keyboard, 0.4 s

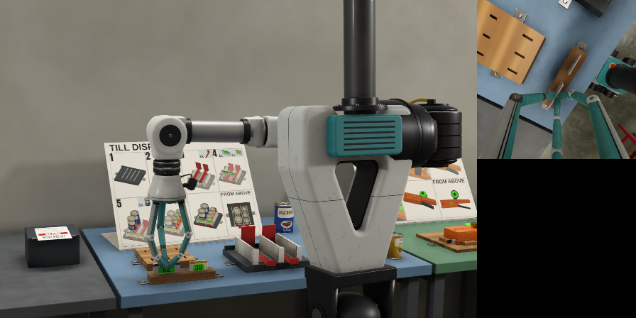R -151 437 1433, 0 100 0, 36 0 -93, 0, tips 0 -7 198, 4 4 199, -4 4 199. Base. Camera 1298, 0 14 99, 100 -2 0

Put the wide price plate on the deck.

> d47 r45 w20 l1 z16
